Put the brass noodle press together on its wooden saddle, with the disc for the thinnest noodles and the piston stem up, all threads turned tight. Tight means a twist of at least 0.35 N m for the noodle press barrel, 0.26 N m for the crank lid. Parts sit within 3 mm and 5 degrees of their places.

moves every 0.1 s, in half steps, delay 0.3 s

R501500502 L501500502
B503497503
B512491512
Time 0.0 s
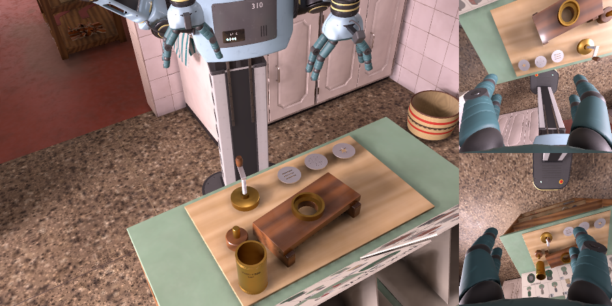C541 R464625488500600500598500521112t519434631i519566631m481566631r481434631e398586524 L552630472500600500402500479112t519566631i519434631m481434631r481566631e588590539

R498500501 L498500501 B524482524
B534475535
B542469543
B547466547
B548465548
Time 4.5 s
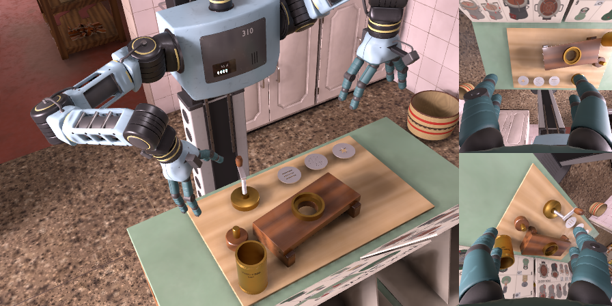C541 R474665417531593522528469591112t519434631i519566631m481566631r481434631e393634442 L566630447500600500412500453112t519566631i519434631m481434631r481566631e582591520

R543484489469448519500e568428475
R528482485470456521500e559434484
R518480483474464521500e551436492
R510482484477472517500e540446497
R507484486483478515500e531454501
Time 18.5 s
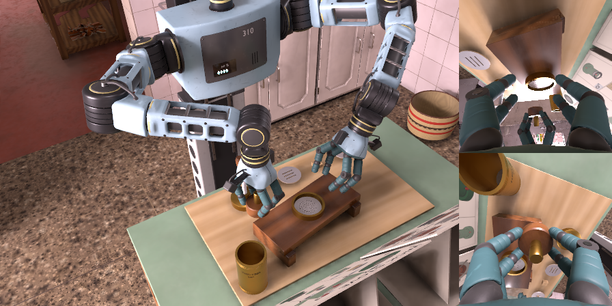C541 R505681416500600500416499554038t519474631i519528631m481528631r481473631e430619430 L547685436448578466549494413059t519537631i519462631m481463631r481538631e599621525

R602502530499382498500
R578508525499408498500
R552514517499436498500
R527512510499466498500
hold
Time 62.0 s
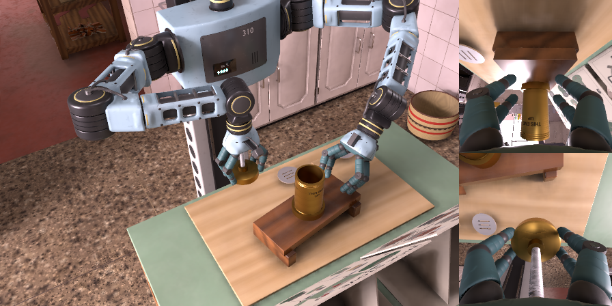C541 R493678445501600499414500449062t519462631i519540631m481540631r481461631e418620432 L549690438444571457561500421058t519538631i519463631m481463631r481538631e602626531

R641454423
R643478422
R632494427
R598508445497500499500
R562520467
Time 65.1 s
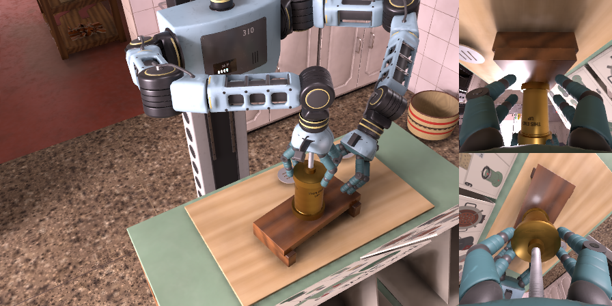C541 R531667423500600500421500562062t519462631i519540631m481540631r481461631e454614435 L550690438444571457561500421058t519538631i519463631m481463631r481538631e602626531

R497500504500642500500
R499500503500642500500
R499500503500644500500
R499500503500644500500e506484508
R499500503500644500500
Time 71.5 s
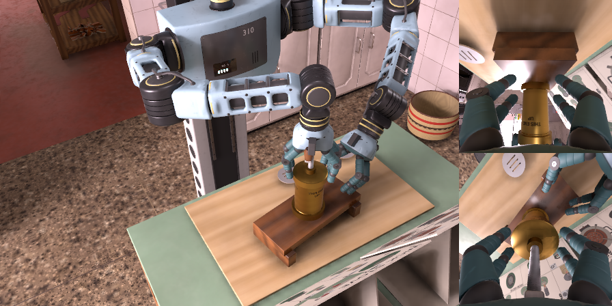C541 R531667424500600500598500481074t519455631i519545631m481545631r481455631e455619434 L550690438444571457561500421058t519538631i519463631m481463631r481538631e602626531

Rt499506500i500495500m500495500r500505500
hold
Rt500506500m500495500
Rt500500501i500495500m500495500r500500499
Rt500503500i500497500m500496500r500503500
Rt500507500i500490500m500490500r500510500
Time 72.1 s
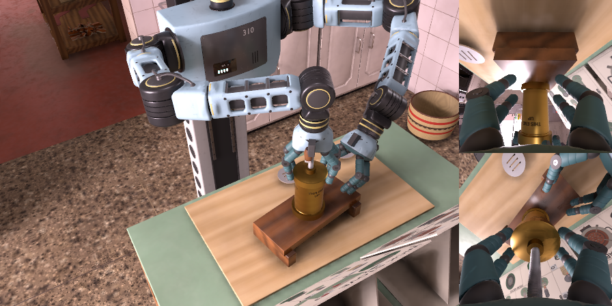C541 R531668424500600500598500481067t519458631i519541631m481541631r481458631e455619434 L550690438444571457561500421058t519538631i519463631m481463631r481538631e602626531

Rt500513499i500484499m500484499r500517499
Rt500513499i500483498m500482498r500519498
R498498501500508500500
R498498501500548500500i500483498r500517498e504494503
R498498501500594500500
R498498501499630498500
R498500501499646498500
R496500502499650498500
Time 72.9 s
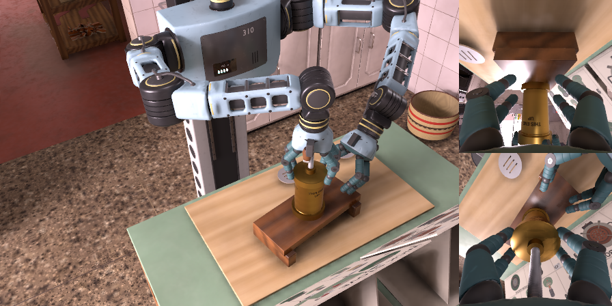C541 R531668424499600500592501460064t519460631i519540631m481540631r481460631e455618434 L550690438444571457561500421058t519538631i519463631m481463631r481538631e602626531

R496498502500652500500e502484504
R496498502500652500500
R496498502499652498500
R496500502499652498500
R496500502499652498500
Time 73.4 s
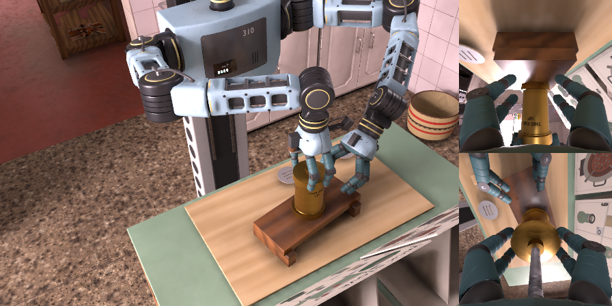C541 R531668424500600500511500401063t519460631i519540631m481540631r481460631e455616434 L550690438444571457561500421058t519538631i519463631m481463631r481538631e602626531

R497498504500652500500
R497498504500654500500
R497500504500654500500
R497500504500652500500
R497498504500652500500e505482506
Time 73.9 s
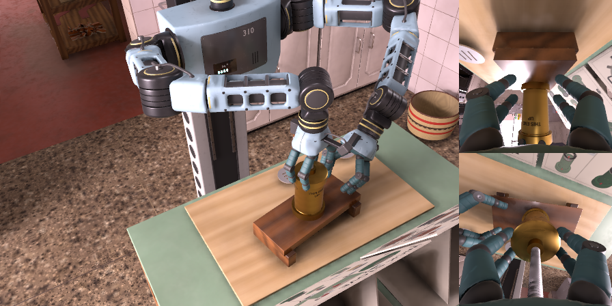C541 R531668424500600500417500444063t519460631i519540631m481540631r481460631e454614435 L550690438444571457561500421058t519538631i519463631m481463631r481538631e602626531

R497498504500652500500
R499498503500652500500
R499500503498652501500
R499500503500652500500
R499498503500652500500
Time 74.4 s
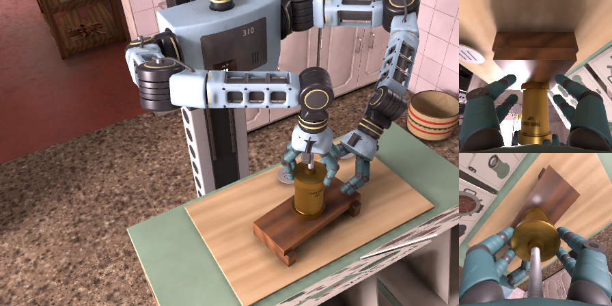C541 R531668424500600500412500547063t519460631i519540631m481540631r481460631e454611436 L550690438444571457561500421058t519538631i519463631m481463631r481538631e602626531

R499500503500652500500
R499500503500654500500
R499500503500654500500e510480511
R499500503500652500500
R499500503500652500500
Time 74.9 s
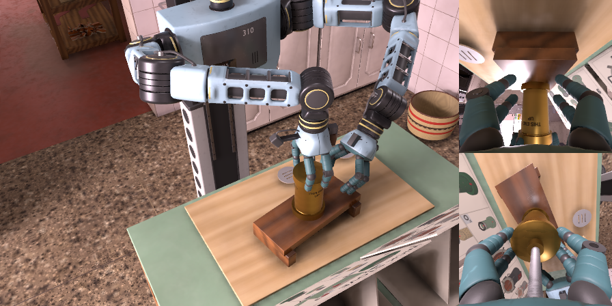C541 R530668424500600500501500600063t519460631i519540631m481540631r481460631e455608437 L550690438444571457561500421058t519538631i519463631m481463631r481538631e602626531

R498500501500652500500
R498498501500652500500
R498498501500644500500
R498498501500604500500
R498498501500558500500
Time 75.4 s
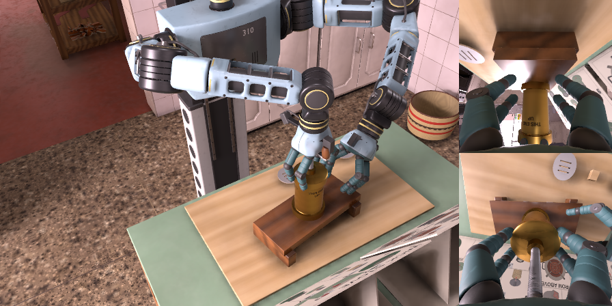C541 R531668424500600500589500546063t519460631i519540631m481540631r481460631e456603439 L550690438444571457561500421058t519538631i519463631m481463631r481538631e602626531

hold
hold
hold
hold
Rt500506500i500492500m500491500r500509500
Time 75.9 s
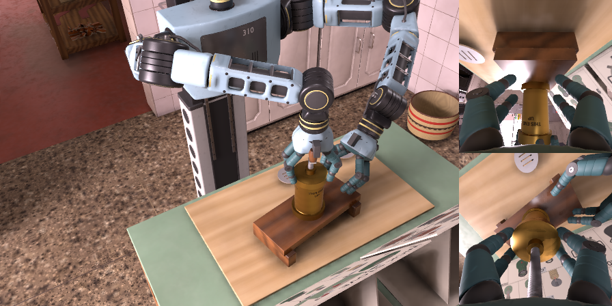C541 R531668424499600500600501502063t519460631i519540631m481540631r481460631e457602440 L550690438444571457561500421058t519538631i519463631m481463631r481538631e602626531

Rt500499500i500499500m500499500r500499500
R498494501t500498500i500502500m500502500r500498500
R498488501500498500500t500496500i500504500m500504500r500496500
R496462502500492500500
R497432504500486500500
R497398504500472500500
R498374501500456500500
R498366501500434500500
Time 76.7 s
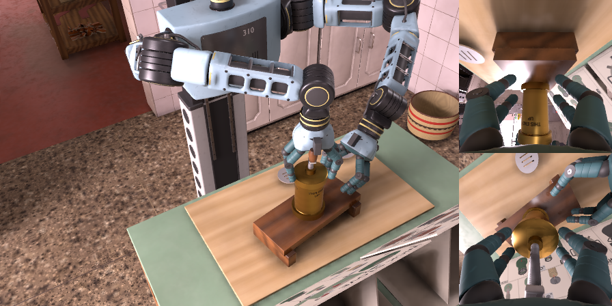C541 R531663424499600501600501506072t519456631i519543631m481544631r481456631e456600441 L550690438444571457561500421058t519538631i519463631m481463631r481538631e602626531

R496374502500416500500
R497404504500390500500
R497438504500368500500
R496468502500354500500
R496486502500348500500
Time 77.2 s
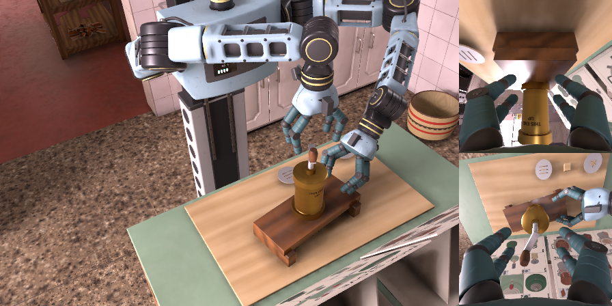C541 R531638424500600500586500551072t519456631i519544631m481544631r481456631e458595445 L550690438444571457561500421058t519538631i519463631m481463631r481538631e602626531

R496496502500346500500
R496498502500346500500
R496500502500346500500e505512496
R496500502500346500500
R496500502500346500500
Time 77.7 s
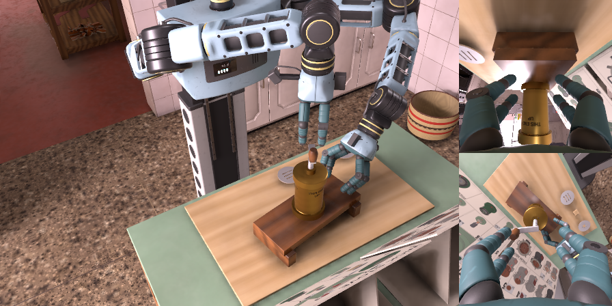C541 R531634424500600500497500600072t519456631i519544631m481544631r481456631e459597444 L550690438444571457561500421058t519538631i519463631m481463631r481538631e602626531

R496500502500346500500
R496500502500346500500
R496498502499344498500
R496498502499344498500
R496498502499344498500
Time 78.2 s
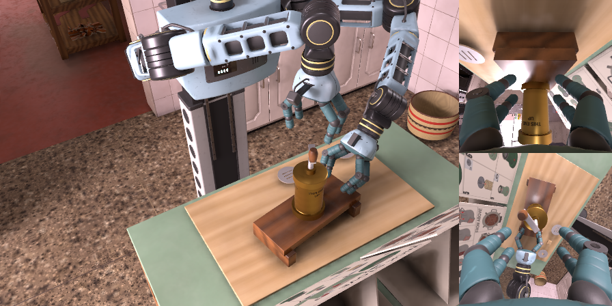C541 R531634424500600500410500543072t519456631i519544631m481544631r481456631e459600443 L550690438444571457561500421058t519538631i519463631m481463631r481538631e602626531

R498500501500346500500
R498500501500346500500
R498500501500346500500
R496500502500346500500
R496500502500346500500
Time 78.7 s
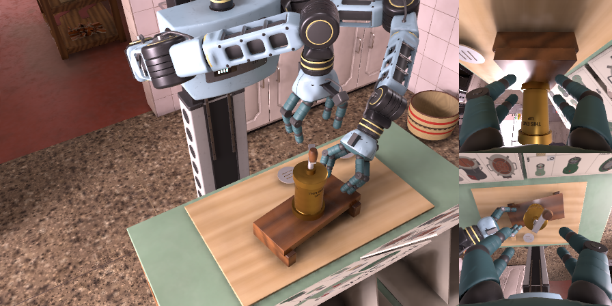C541 R531634424500600500421500439072t519456631i519544631m481544631r481456631e459602441 L550690438444571457561500421058t519538631i519463631m481463631r481538631e602626531

R496498502500344500500e502494504
R496498502500344500500
R496500502500346500500
R496508502500346500500
R496522502500350500500
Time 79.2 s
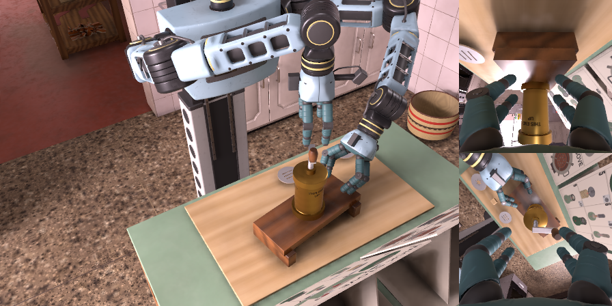C541 R531634424500600500519500402072t519456631i519544631m481544631r481456631e460603441 L550690438444571457561500421058t519538631i519463631m481463631r481538631e602626531

R496552502500372500500
R496586502500402500500e485540478
R496612502500434500500
R496624502500458500500
R496616502502476499500
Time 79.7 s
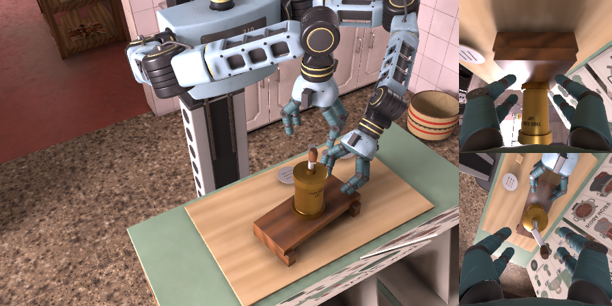C541 R531642424500600500592500460072t519456631i519544631m481544631r481456631e458608438 L550690438444571457561500421058t519538631i519463631m481463631r481538631e602626531

R497598504502486499500
R496574502
R496552502500496500500
R496530502
hold
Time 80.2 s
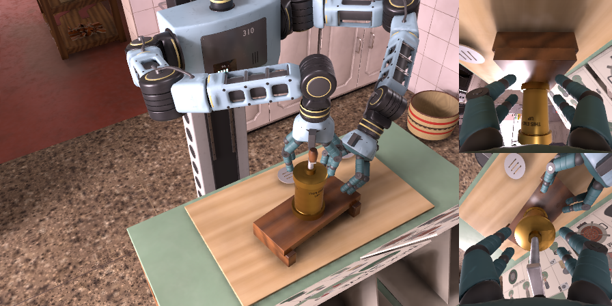C541 R531664424500600501598500480072t519456631i519544631m481544631r481456631e455618434 L550690438444571457561500421058t519538631i519463631m481463631r481538631e602626531

hold
R498500501
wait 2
Rt500505500i500496500m500496500r500505500
hold
Rm500496500
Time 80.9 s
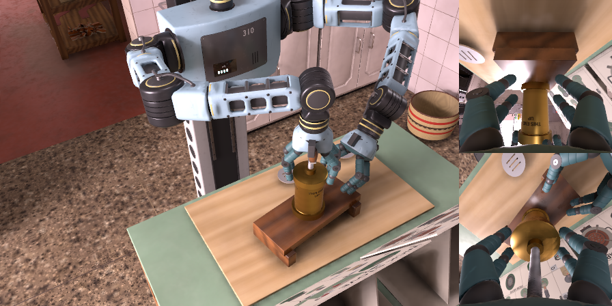C541 R531668424500600500598501481072t519456631i519544631m481544631r481456631e455619434 L550690438444571457561500421058t519538631i519463631m481463631r481538631e602626531

Rt499500500i500496500m500495500r500499500
Rt500501500i500499500m500499500r500501500
Rt500506500i500492500m500492500r500508500
Rt500511499i500486499m500486499r500516499
Rt500513499i500483498m500483498r500520498
R498500501500526500500i500483498m500483498r500518498
R499498503500572500500
R499498503500614500500
R499500503499638498500
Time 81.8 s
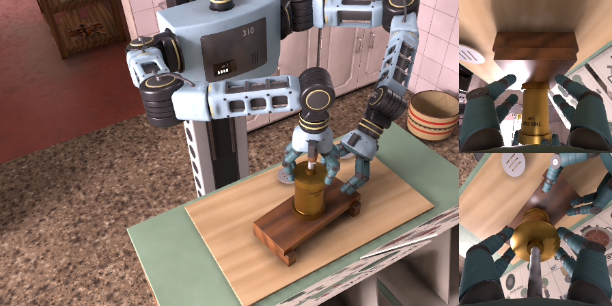C541 R531668424500600500597500478063t519461631i519540631m481540631r481460631e455619434 L550690438444571457561500421058t519538631i519463631m481463631r481538631e602626531

R499500503499648498500
R499498503500652500500e502486504
R499498503500652500500
R499500503500652500500
R499500503499652498500
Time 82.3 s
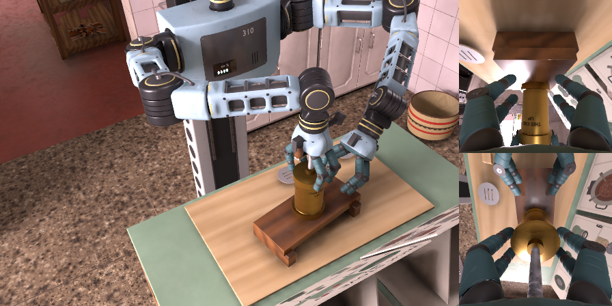C541 R531668424500600500542500409063t519461631i519540631m481540631r481460631e455618434 L549690438444571457561500421058t519538631i519463631m481463631r481538631e602626531

R499500503499652498500
R499500503500652500500
R499498503500652500500
R499498503500654500500
R499500503498654501500
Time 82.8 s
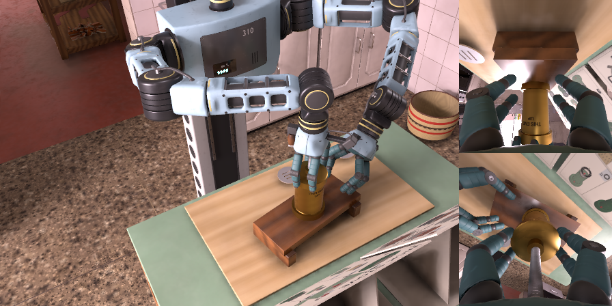C541 R531668424501600500439500420063t519461631i519540631m481540631r481460631e454616434 L549690438444571457561500421058t519538631i519463631m481463631r481538631e602626531

R499500503500652500500
R499500503500652500500e505484506
R498500501500652500500
R498498501498652501500
R498498501498652501500
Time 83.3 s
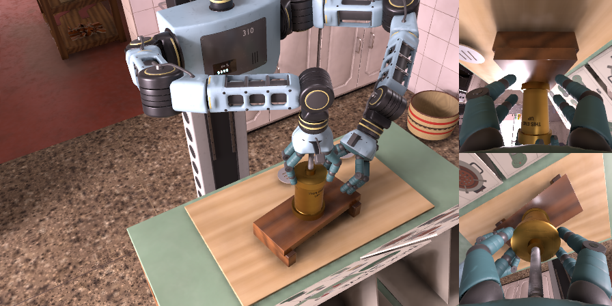C541 R531668424500600500401500517063t519461631i519540631m481540631r481460631e454614435 L550690438444571457561500421058t519538631i519463631m481463631r481538631e602626531

R498500501500652500500
R498500501500654500500
R498500501500654500500
R498500501500652500500
R498500501500652500500
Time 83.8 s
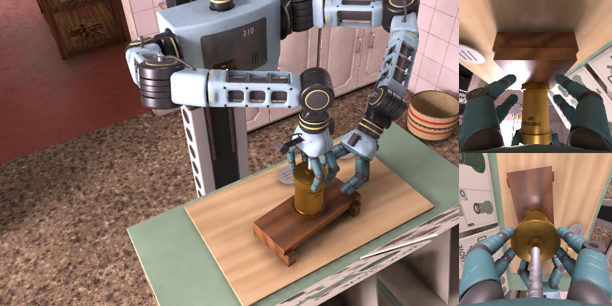C541 R531668424500600500469500595063t519461631i519540631m481540631r481460631e455610436 L550690438444571457561500421058t519538631i519463631m481463631r481538631e602626531

R499500503500652500500e507480510
R498500501500652500500
R498498501500652500500
R499498503500652500500
R498500501500628500500
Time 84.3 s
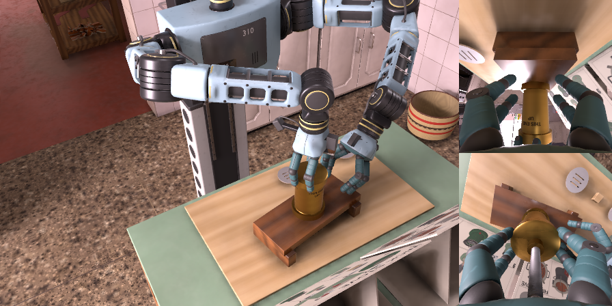C541 R531668424499600500569500572063t519461631i519540631m481540631r481460631e456607438 L550690438444571457561500421058t519538631i519463631m481463631r481538631e602626531

R498500501500582500500
hold
hold
hold
hold
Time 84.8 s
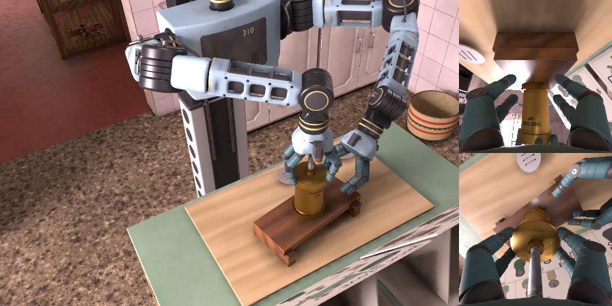C541 R531668424500600501600500503063t519461631i519540631m481540631r481460631e456604439 L550690438444571457561500421058t519538631i519463631m481463631r481538631e602626531

Rt500508500i500487499m500487499r500513499
R498498501500498500500t500503500i500496500m500496500r500504500
R498494501t500499500i500501500m500501500r500499500
R498486501500496500500t500497500i500503500m500503500r500497500
R499462503500486500500t500496500i500504500m500504500r500496500
R499432503500472500500
R499398503500452500500t500498500i500502500r500498500
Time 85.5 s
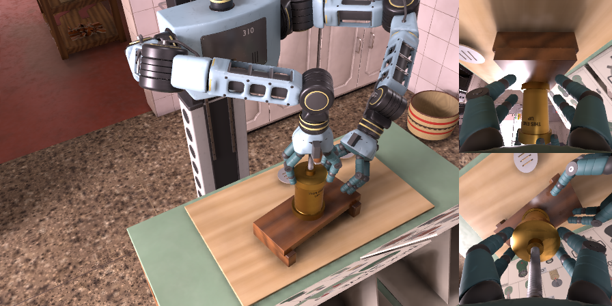C541 R531668424499600501600500502066t519459631i519541631m481541631r481458631e456604439 L550690438444571457561500421058t519538631i519463631m481463631r481538631e602626531

R497374504500436500500
R497366504500420500500t499499500
R497374504500408500500
R496404502500388500500
R496438502500370500500
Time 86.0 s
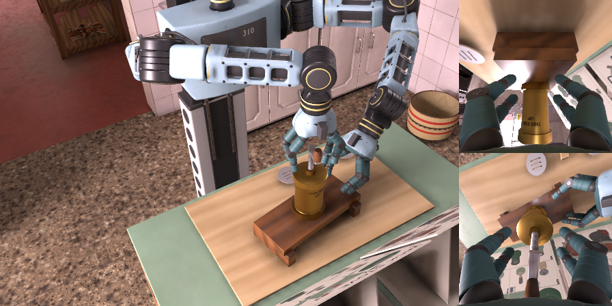C541 R531651424500600500595500530073t519456631i519544632m481544631r481455631e457598442 L550690438444571457561500421058t519538631i519463631m481463631r481538631e602626531

R496468502500358500500
R496486502500352500500
R496496502500350500500
R496498502500350500500
R496500502500348500500
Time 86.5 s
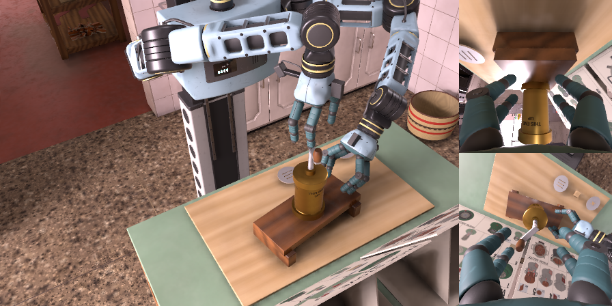C541 R531635424500600500540500592073t518455631i519544632m481544631r481455631e459597444 L550690438444571457561500421058t519538631i519463631m481463631r481538631e602626531

R496500502500348500500
R498500501500348500500e504508498
R498500501500350500500
R496498502499350498500
R496498502499350498500
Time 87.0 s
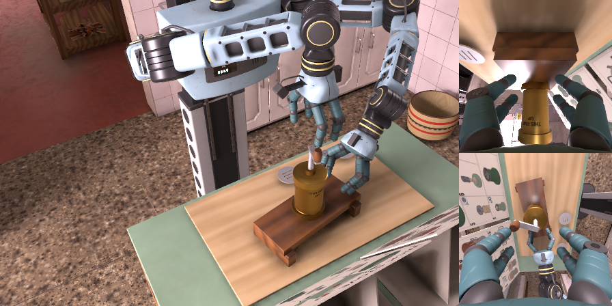C541 R531635424500600500438500579073t518455631i519544632m481544631r481455631e459600442 L550690438444571457561500421058t519538631i519463631m481463631r481538631e602626531

R496500502500348500500
R496500502500348500500
R496500502500348500500
R496498502500350500500
R496500502500350500500
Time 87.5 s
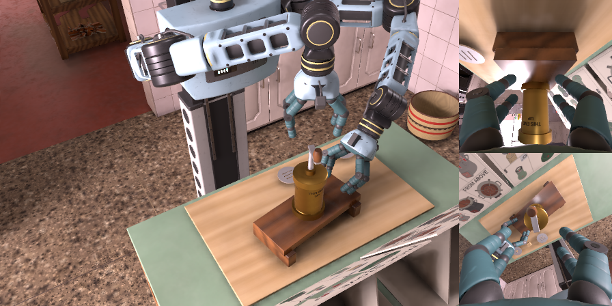C541 R531635424500600500401500483073t518455631i519544632m481544631r481455631e459602441 L550690438444571457561500421058t519538631i519463631m481463631r481538631e602626531

R498500501500350500500e505502502
R498500501500348500500
R496498502500348500500e502496504
R496498502502348499500
R496500502502350499500
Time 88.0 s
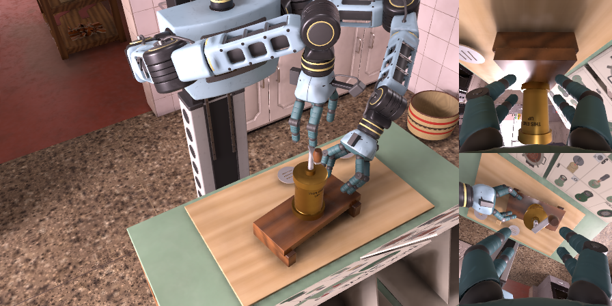C541 R531635424500600500468500405073t518455631i519544632m481544631r481455631e460604441 L550690438444571457561500421058t519538631i519463631m481463631r481538631e602626531

R496508502500350500500
R496522502500354500500
R496552502500376500500
R496586502500404500500
R498612501500434500500
